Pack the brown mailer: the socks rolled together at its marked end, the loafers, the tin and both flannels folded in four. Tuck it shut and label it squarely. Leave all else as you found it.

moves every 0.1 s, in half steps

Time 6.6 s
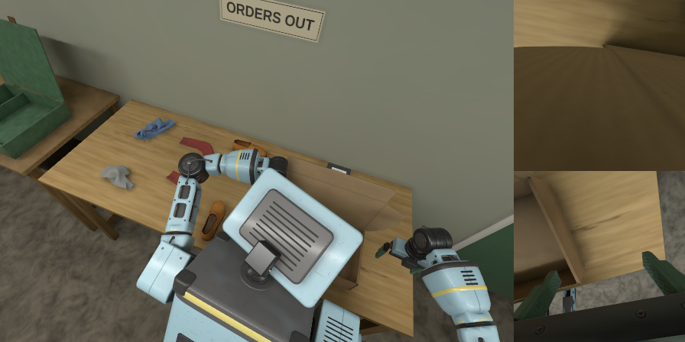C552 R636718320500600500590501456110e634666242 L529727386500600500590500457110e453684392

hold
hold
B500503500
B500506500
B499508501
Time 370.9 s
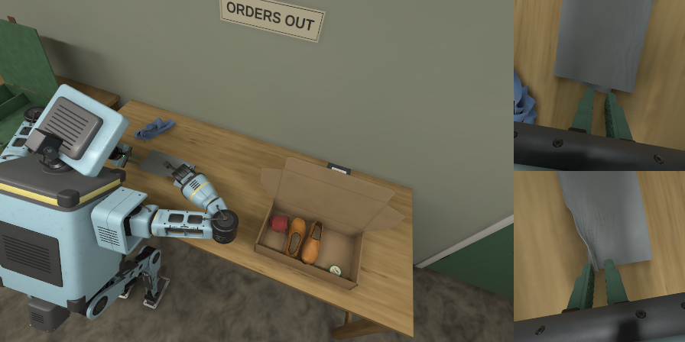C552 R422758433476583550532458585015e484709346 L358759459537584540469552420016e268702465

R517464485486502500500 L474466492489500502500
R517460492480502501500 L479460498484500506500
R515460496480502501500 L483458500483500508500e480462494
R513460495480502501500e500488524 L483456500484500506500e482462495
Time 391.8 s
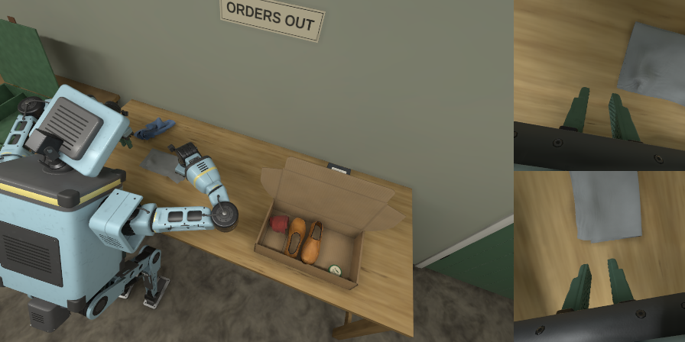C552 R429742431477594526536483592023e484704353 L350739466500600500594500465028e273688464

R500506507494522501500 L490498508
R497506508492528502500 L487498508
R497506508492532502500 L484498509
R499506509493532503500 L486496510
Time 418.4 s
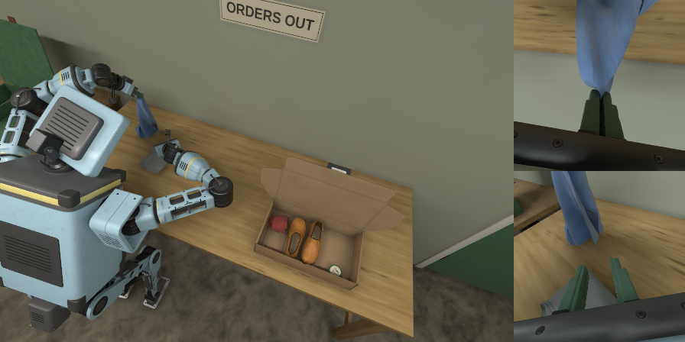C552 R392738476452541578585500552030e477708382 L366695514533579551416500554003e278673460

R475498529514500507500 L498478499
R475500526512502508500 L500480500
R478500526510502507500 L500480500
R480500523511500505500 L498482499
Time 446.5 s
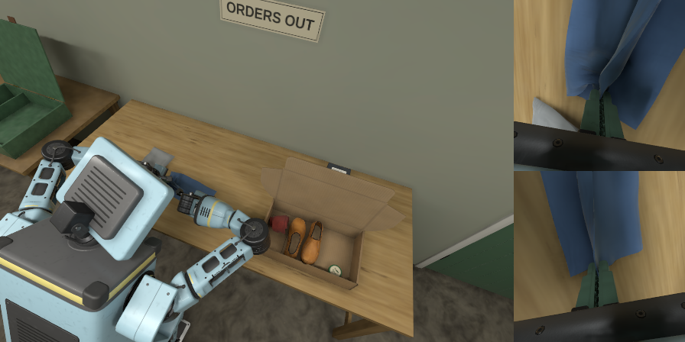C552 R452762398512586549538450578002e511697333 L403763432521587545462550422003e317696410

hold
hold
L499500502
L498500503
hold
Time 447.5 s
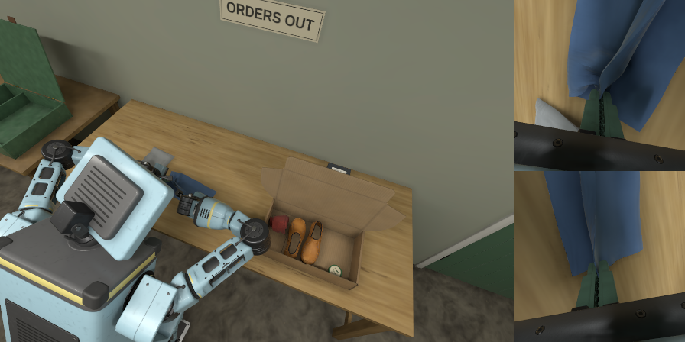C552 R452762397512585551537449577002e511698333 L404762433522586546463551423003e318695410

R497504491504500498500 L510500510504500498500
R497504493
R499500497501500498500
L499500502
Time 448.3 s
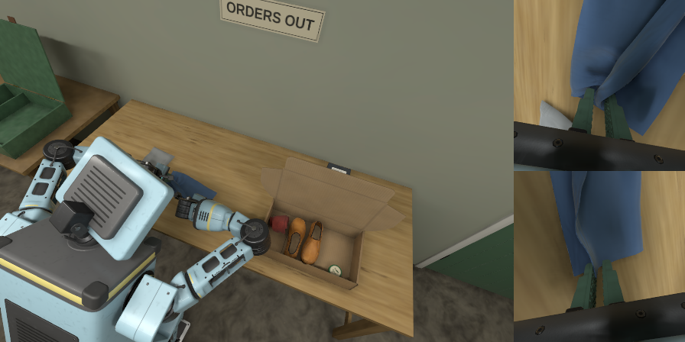C552 R451762395513584552537447576017e511698333 L405762435523585548463553424023e319695410

R499478497496500502500 L495474497496500502500
R502472497492500504500 L491470496491500503500
R504470501489500505500 L489468498489500505500
R506472502487500505500 L487468498488500507500
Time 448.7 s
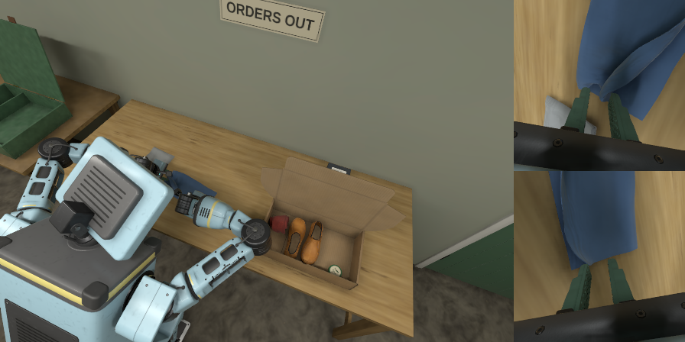C552 R452757395511587548538452579024e512694331 L404755434521588543462548421026e317692410

R508474503486500507500 L487470498486500507500
R508474503486500507500 L488468497486500507500
R509472501486500507500 L488470497486500507500
R509472501486500507500 L487470498486500507500
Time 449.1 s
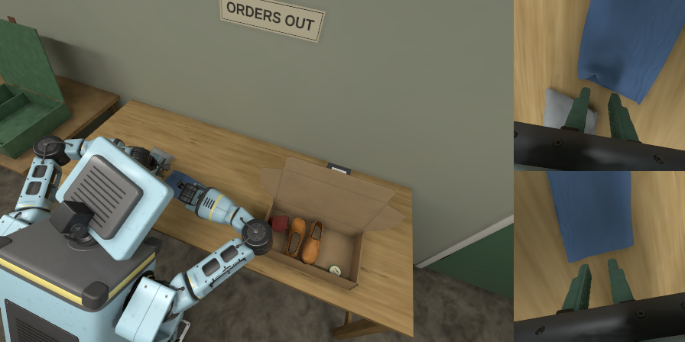C552 R454751395507592538540463584024e513691330 L401748433516593533459537417026e316688409

R508476503487500505500 L487472501486498507500
R506480502488500507500e498484499 L488476499488498507500e503480495
R504482501491500506500 L492480497492500504500e502484497
R503486499493500503500 L494484498493502503500
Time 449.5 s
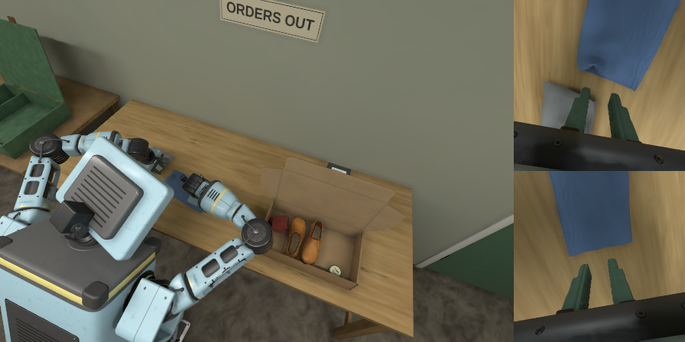C552 R455746396502596529542473587024e513688329 L398743433512596525458528413026e316685408

hold
hold
R500500500 L500500500
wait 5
R499500502
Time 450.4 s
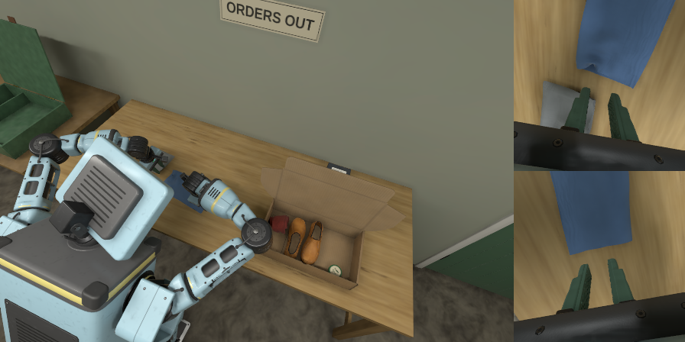C552 R455745396502596528542474587024e512688329 L398742433512597523458526413026e316685408

hold
hold
hold
R502502501499508502522 L499500504500492500514
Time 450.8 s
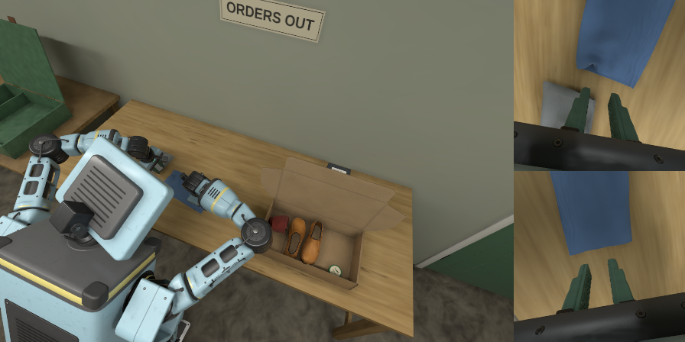C552 R455745396502596528543474587024e512688329 L398742433511597523458526413026e316685408

R503504502498516503500 L498502511499482502500
R502504504497524505500 L497504515497474501500
R502504504495530507500 L498504518498470499500
R501504506495532507500 L495502521498468499500
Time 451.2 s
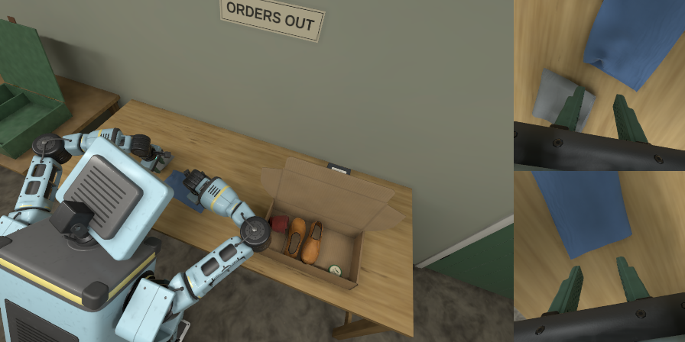C552 R456746397503597525557478579046e511688331 L397742436507597524474525407040e318685409

R501504506495534507500 L495502521498466499500
R504504505495534507500 L496502519500466500500e519496501
R504504505495532507500 L496502519500468500500e517492500
R501504506495532507500 L496502519498468499500
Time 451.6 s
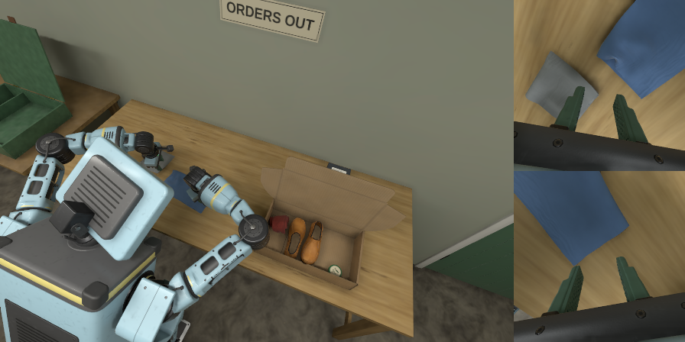C552 R456747398504598520578485560046e510689333 L396743441501597524502524403040e321684409

R501504506495532507500 L496504519498468499500
R501504506495532507500 L496504519497468501500
R502504504497532505500e493494507 L496502519498468499500
R502504504497532505500 L496502519498466499500
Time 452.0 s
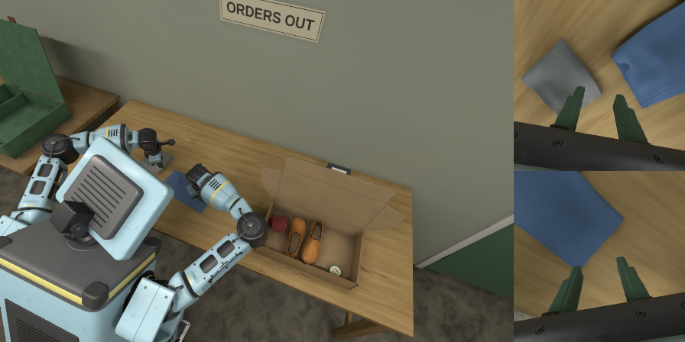C552 R457748399504599516592490539046e508689335 L396744445496598522526522406040e325685409

R501504506495532507500 L496502519498466499500
R501504506495534507500 L496502519498468499500
R501504506495532507500 L496504519499468502500e520500499
R499504504495532507500 L496504519499468502500e523498499
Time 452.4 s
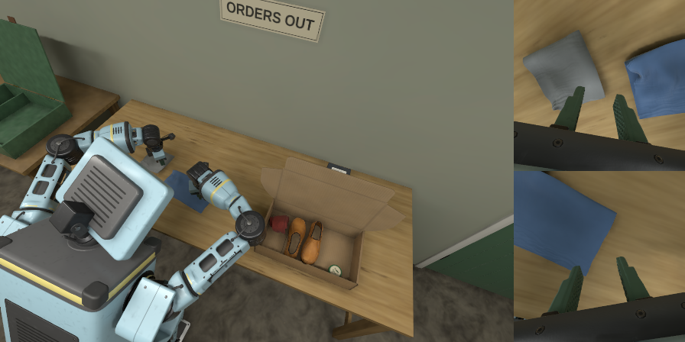C552 R457749400502599511599496515046e507689336 L395744450491598519549521416040e329686409

R501506506495532507500 L496504519498466499500e522500500
R501506506495532507500 L498508518498466499500
R500510507495532507500 L498514518498468499500
R498518506495532507500 L496522517498468499500
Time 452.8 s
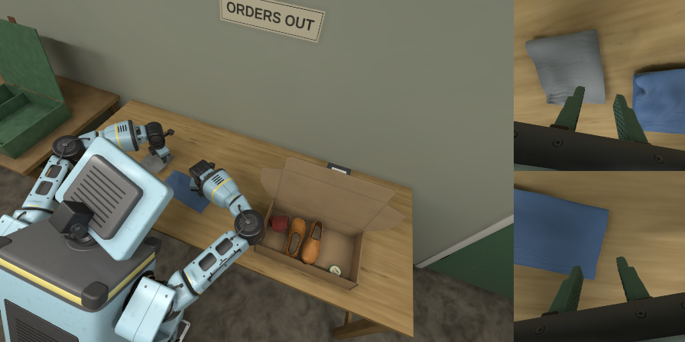C552 R457750401500600508600500493046e506691338 L394746453488598515567519428040e333687409

R497524508495532507500 L498524518498468499500
R496530509495534507500 L499528516500468500500
R496532509497532505500 L499526516500468500500
R496532509497530505500e493514510 L497524515498470499500
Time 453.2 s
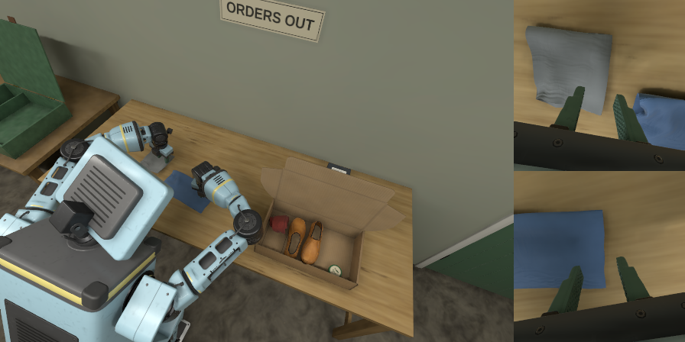C552 R456757404497600504594505465046e505695340 L393752457485598510585518450040e338692410

R494528508498526506500e495510507 L498522513498474499500
R497520505499520504500 L498516511500480500500
R499512504498514503500 L500510507500486500500
R499508502499508502500 L499506504500492500500
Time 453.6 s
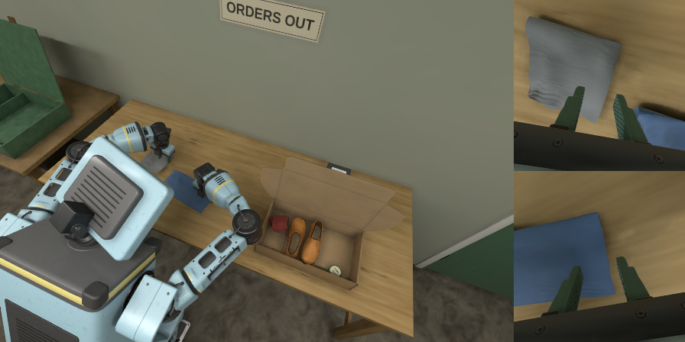C552 R455761405494600503588507452046e504697341 L393756459484598507591517462040e341695410

hold
R500500500
hold
L500500500
R500504500 L500506500
R498508499 L500512500500502500500
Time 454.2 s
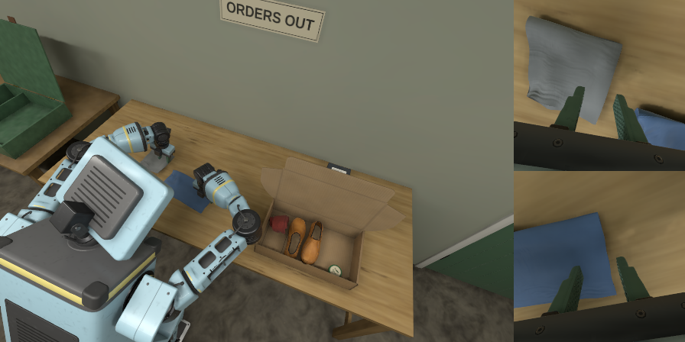C552 R455762405494600504587507452046e504697341 L393756460484598507591517462040e341695410

R497512501 L500518500
R499514502 L499524502500502500500
R500516500 L501526503500504500500e503508499
R498516499 L501524503e503508499
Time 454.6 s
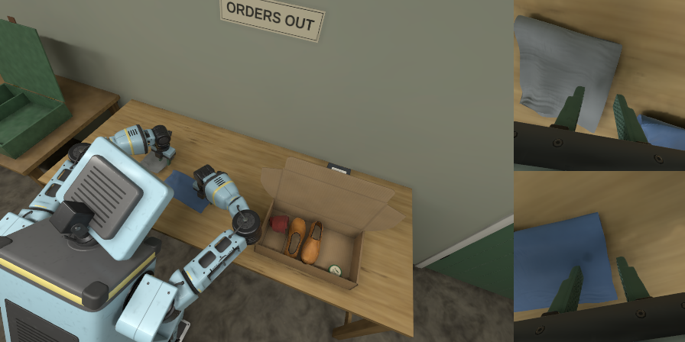C552 R455765405494600504587507452046e504699341 L393761460484598507590517460040e341698410

R497516501 L500520500500502500500e502510501
R497514501 L500520500e500510500
R500510500 L500516500500502500500e500506500
R500506500 L500510500
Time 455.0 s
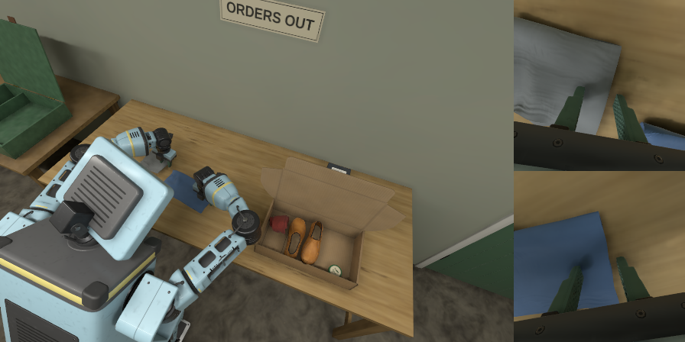C552 R454767405494600504587507452046e504700342 L393765460484598507590517459039e342699410

R500508500 L500510500
hold
hold
R491508506499500502460 L491508503499502502461
R482508509499500502460 L483508508
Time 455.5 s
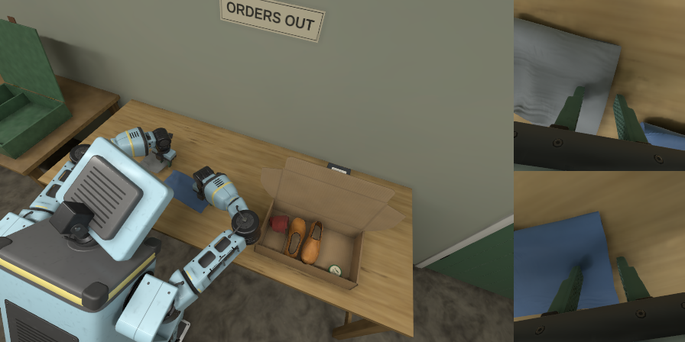C552 R454767405495600503587506452047e503700342 L393765460485599507589517458035e341699410

R482506509502500501460
R488506507502498501490 L491504506
R499506502501500503491
R500506500501500503490
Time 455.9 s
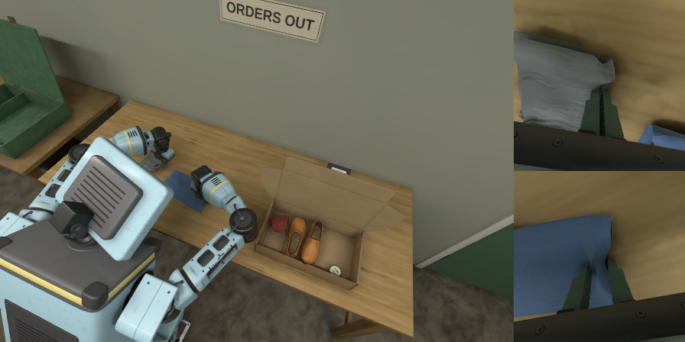C552 R452768406494600503587506452020e502700344 L391765461484598508589518459003e340699410

R499506502500500500490 L501508498
R500506500500500500493
R501506498500500500494
hold
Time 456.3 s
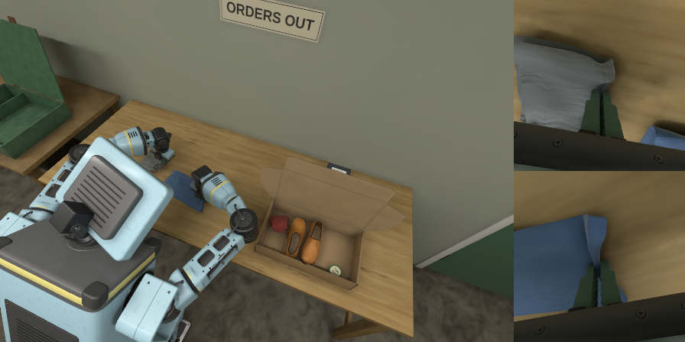C552 R452767406494600504587507452006e502700344 L391765461484598508589518458002e340699410

R503506499
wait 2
L501500498498500499540
L501494498498500499540
L500488500500500500540
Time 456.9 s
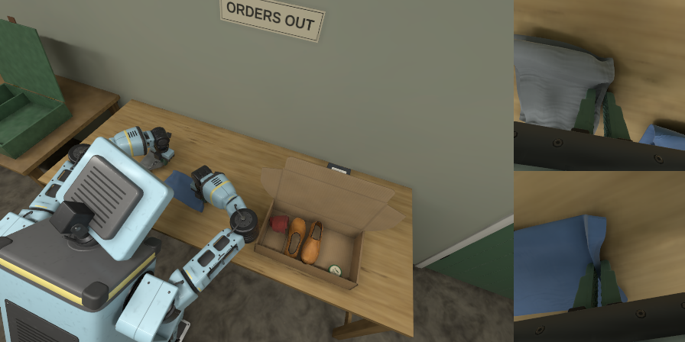C552 R452767406494600504587507452006e502700344 L391765461484599507589517458019e340699410

L499482502498500499533
L496480502498500496500
L495480504497500493500
L495482504497500493500
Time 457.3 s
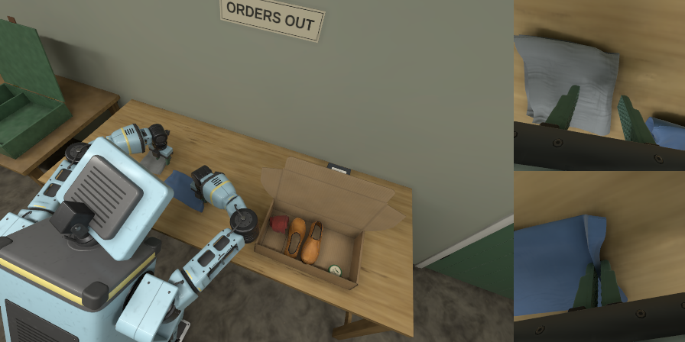C552 R452767406494600504587507452006e502700344 L390760462487599506590514458052e338698410

L496484502497500493500
L496488502497500493500
L498492503
hold
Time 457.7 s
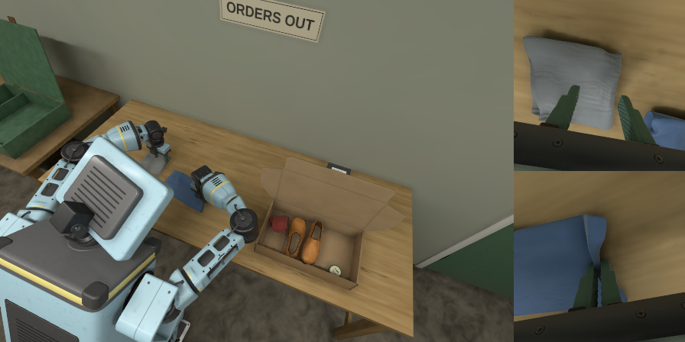C552 R452767406494600504587507452006e502700344 L389758462491600504590510458052e335697410

hold
hold
hold
L502510494500488500500
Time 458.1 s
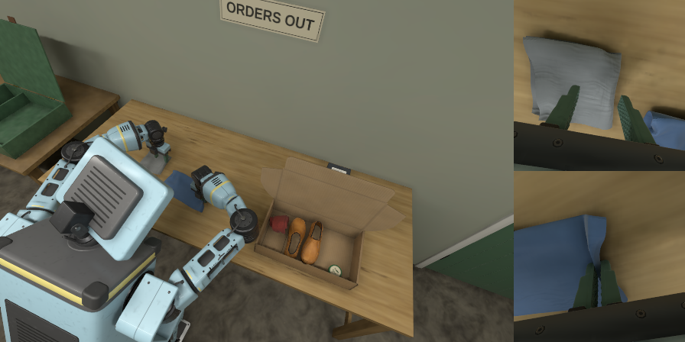C552 R452767406494600504587507452006e502700344 L389758462491600504591510459052e335697410

L502520487500478500500
L501526488500482500500
L501526496500492500500e500506500
L501526498e504506501
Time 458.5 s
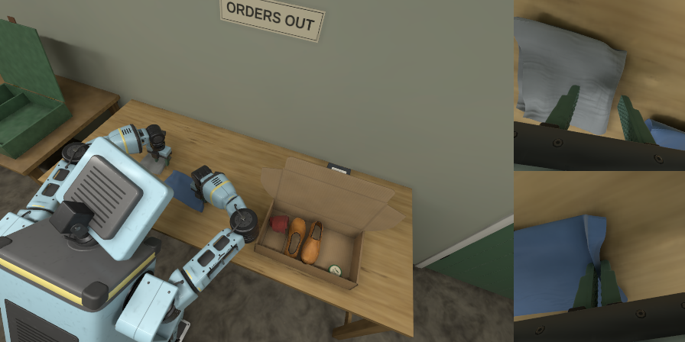C552 R452767406494600504587507452006e502700343 L389763460491600503595510469052e335698411

L501524498500498500500
L498518499
hold
hold
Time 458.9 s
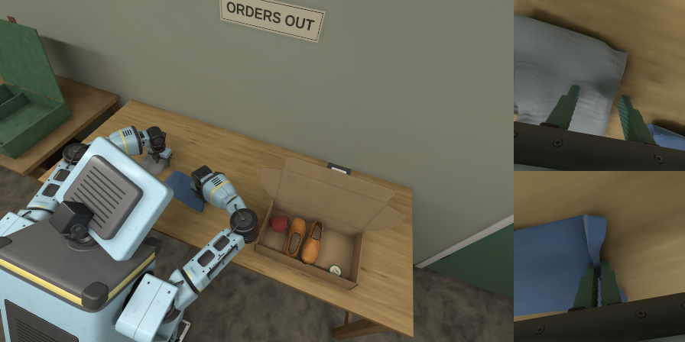C552 R452767406494600504587507452006e502700344 L389765460491600503595509470052e335700411

L487506505499500502460
L477508509499500502460
L480506508499500502460
L488506504499500502490
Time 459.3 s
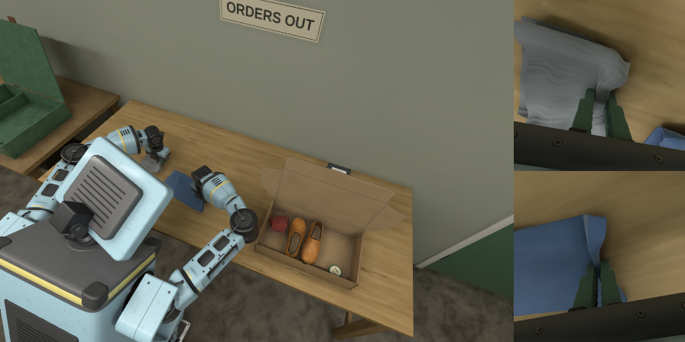C552 R452767406494600504587507452006e502700343 L386765461491600503595509470015e333700411

L500506500500500500492
L500506500502500501490
L499506502500500500491
L500506500497500501495
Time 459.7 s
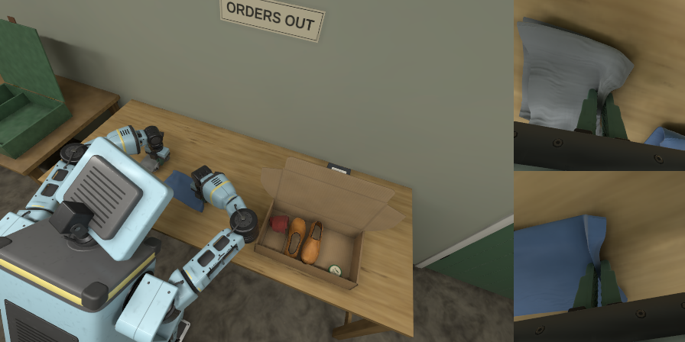C552 R452767406494600504587507452006e502700344 L386765461491600503595509470005e332700411

hold
L503506499500502500500
hold
hold
L499500502
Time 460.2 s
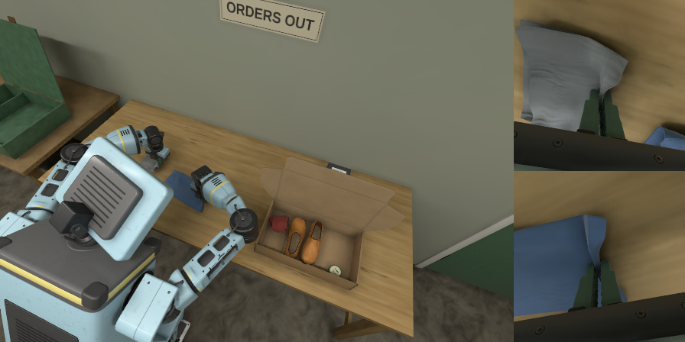C552 R452767406494600504587507452006e502700344 L386765461491600503595510469004e332700411

L497492501
L493480503
L491472503
L489470505
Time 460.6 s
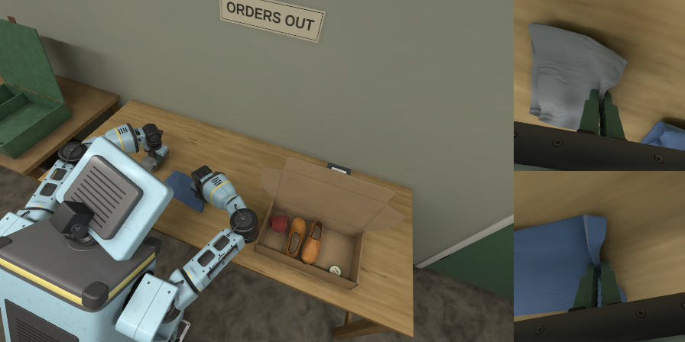C552 R452767406494600504587507452006e502700343 L385762461491600503595510469004e331698411

L488472507
L487472505
L487474505
L487476505e496480499
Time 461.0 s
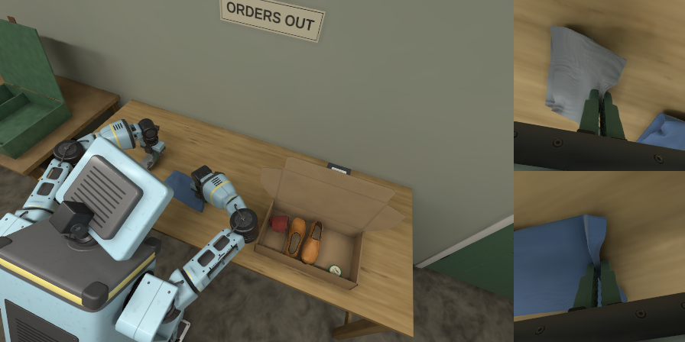C552 R452767406494600504587507452006e502700343 L382755462491600503595509469004e329695411

L488480507e492484497
L491484506e494492498
L493490503
hold
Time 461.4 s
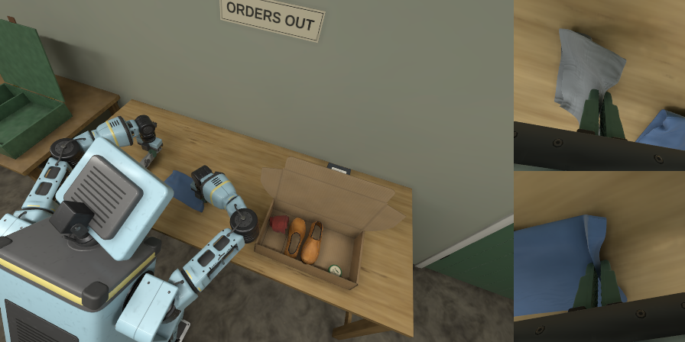C552 R452767406494600504587507452006e502700343 L380751463491600503595509469004e327693410

L500500500
hold
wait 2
R500496500 L493492503
R497484501498500499500 L485484504
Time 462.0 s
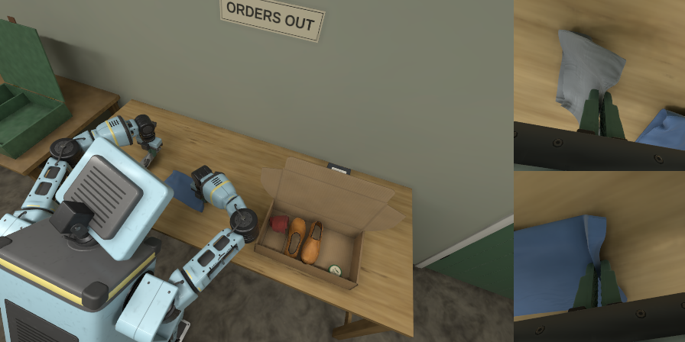C552 R452767406494600504587507452006e502700344 L379751463491600503595510469004e327692410

R492470504 L478476507
R488462507499500497500 L473472508
R488460507498500496500e480468515 L469470510
R484460509496500495500e476470518 L469470510
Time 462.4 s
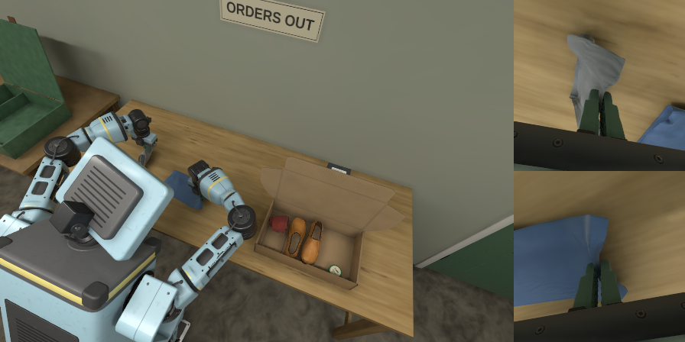C552 R450760407496600503587505452006e500695345 L373745465491600503595509469004e323690410

R483462510496500492500 L468470507
R479466510496498492500 L467474506
R477468513497500493500 L465474505498500499500
R475470515497500493500 L466474504498502496500
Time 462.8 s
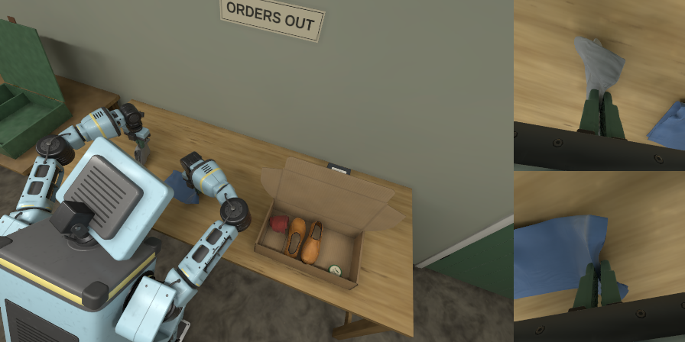C552 R446753409501600500588499452006e493691350 L367739467491600503595509469004e318687409

R472474517496500492500 L466476504499504494500
R469478517496500492500 L463480501499504494500e466490494
R466482518496500492500 L461480500496502495500e466488489
R466484518496500492500 L464480500496502495500
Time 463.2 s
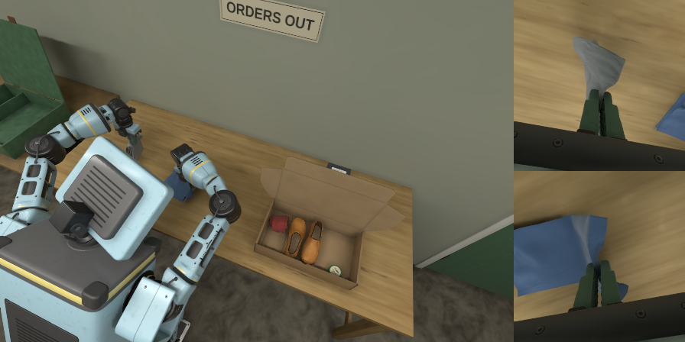C552 R438747414507600496587492452006e483688355 L358734467496600501594504467004e311685408

R469488517496500492500 L466482501498502496500
R473490515497500493500 L470482501499504494500
R479494513498500496500 L476486500
R486494510499500497500 L484492499
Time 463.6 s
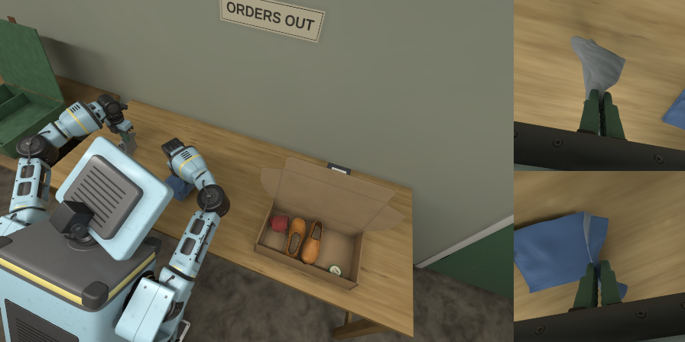C552 R432744417511599494587487452006e474687359 L351730467500600500594500465004e305685406

R492498504 L493496500
hold
hold
hold
